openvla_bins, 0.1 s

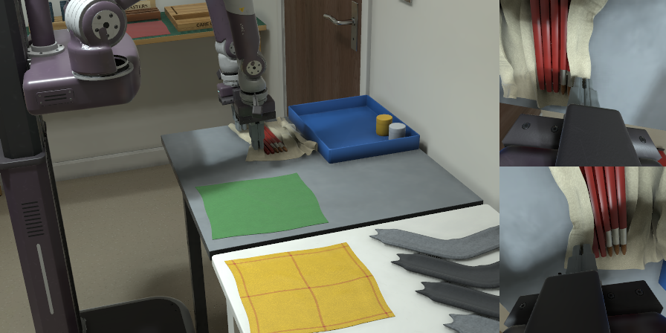R 20 -60 1821, 7 86 50, 96 -19 19, 4. L -25 -114 1938, 12 92 38, -96 20 -19, 4. Base. Camera 766, -5 -90 -43

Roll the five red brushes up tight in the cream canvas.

128 129 129 128 128 128 19 128 129 129 128 128 128 20 128 128 128
